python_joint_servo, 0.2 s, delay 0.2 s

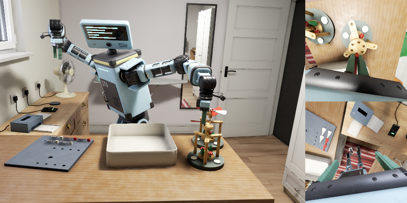R joints 138 28 -78 89 -60 114 -109, 412 -132 490, 0 0 -100, 0 -100 0, 110. L joints 81 136 -91 71 115 -78 -117, -64 796 230, 0 0 -100, 77 64 0, 10. Torso joints 473. Base. Camera 870 1632 666, -56 -78 -27, -82 58 3
right.servo_j([2.417, 0.488, -1.366, 1.561, -1.051, 1.998, -1.903])
right.gripper.move(0.110)
left.servo_j([1.415, 2.366, -1.589, 1.242, 2.000, -1.362, -2.050])
left.gripper.move(0.010)
torso.move(0.473)
base.move(0.000, 0.000, 0.000)

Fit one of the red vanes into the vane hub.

right.servo_j([2.418, 0.484, -1.366, 1.560, -1.050, 1.998, -1.901])
left.servo_j([1.437, 2.354, -1.620, 1.237, 1.992, -1.342, -2.051])
left.gripper.move(0.000)
